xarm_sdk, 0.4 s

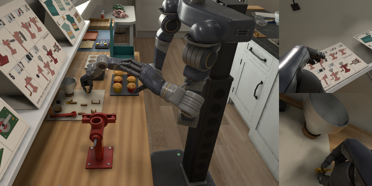R 543 -275 25, 0 1 -100, 83 -56 -1, 2, tips 15 34 124, 16 59 125, 6 44 64, -10 41 57, -21 41 52. L 343 233 381, 71 -58 -40, -34 21 -92, 96, tips 15 12 123, 21 -106 124, 4 -106 125, -13 -107 122, -28 -104 102. Base. Camera 434 959 781, -14 -83 -54, -99 16 2
right.set_servo_cartesian([542.9, -275.2, 24.6, -179.4, -0.4, 56.0])
right.set_gripper_position(20)
right.move_thumb(15.3, 34.1, 123.6)
right.move_index(16.2, 58.8, 125.1)
right.move_middle(6.4, 43.9, 64.0)
right.move_ring(-9.5, 40.7, 57.5)
right.move_little(-21.5, 40.9, 51.9)
left.set_servo_cartesian([342.8, 233.2, 381.5, -113.4, -3.1, -128.2])
left.set_gripper_position(850)
left.move_thumb(15.0, 12.0, 123.1)
left.move_index(21.1, -105.7, 124.2)
left.move_middle(4.0, -106.2, 125.3)
left.move_ring(-12.5, -106.9, 121.5)
left.move_little(-28.1, -104.4, 102.2)
base.move(0.0, 0.0, 0.0)

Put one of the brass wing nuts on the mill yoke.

right.set_servo_cartesian([530.4, -257.4, 79.1, -177.1, -16.4, 56.8])
right.set_gripper_position(0)
right.move_thumb(17.1, 49.7, 118.1)
right.move_index(18.8, 43.6, 119.0)
right.move_middle(6.4, 44.9, 62.5)
right.move_ring(-10.5, 41.5, 56.7)
right.move_little(-21.3, 41.3, 51.5)
left.set_servo_cartesian([342.9, 233.3, 381.5, -113.3, -3.0, -128.2])
base.move(0.1, 0.0, 0.0)
